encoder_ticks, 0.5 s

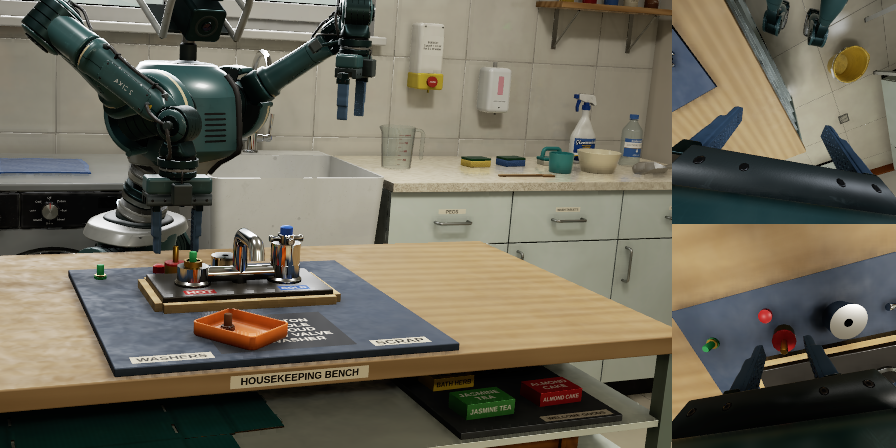R joints 18 127 -44 116 116 -58 50, 270 -508 69, 0 0 -100, 77 63 0, 54. L joints 126 10 -95 80 -56 97 -110, 417 -8 277, 0 0 -100, 0 100 0, 110. Torso joints 341. Base. Camera 1015 -1974 458, -29 93 -20, 95 31 6
2253,3492,1552,3373,3369,1384,2614,54,3479,2165,965,2957,1416,3157,801,110,341,0,0,2048

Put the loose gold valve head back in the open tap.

2217,3447,1527,3373,3312,1440,2647,54,3479,2165,965,2958,1416,3157,801,110,341,0,0,2048
